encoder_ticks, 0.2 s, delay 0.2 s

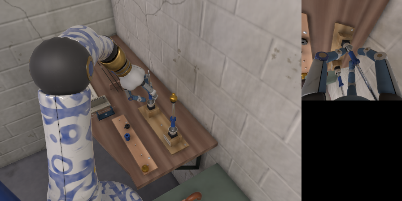R joints -36 17 15 108 -40 54 93, 449 264 102, 44 -19 -88, 83 -30 48, 35, tips 0 -25 147, 22 13 146, -22 13 147. Torso joints 269. Camera 87 -256 699, 41 58 -70, 78 -62 -5
1641,2237,2214,3273,1595,2665,3107,35,0,-25,147,22,13,146,-22,13,147,269

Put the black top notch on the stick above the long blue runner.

1623,2215,2234,3278,1656,2703,3136,34,0,-25,147,22,13,146,-22,12,147,269
